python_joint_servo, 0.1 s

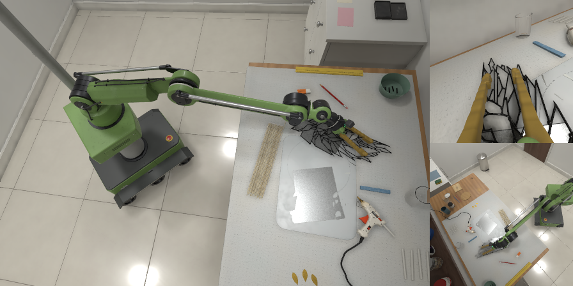R joints 46 78 100 -35 34 -139, 861 -952 18, 34 -82 -46, -92 -39 0, 49. Torso joints 49. Camera 197 -999 1135, 15 38 -91, 80 -59 -11
arm.servo_j([0.795, 1.362, 1.749, -0.615, 0.595, -2.424])
arm.gripper.move(0.049)
torso.move(0.049)

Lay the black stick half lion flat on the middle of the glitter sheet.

arm.servo_j([0.795, 1.362, 1.749, -0.615, 0.596, -2.424])
arm.gripper.move(0.046)
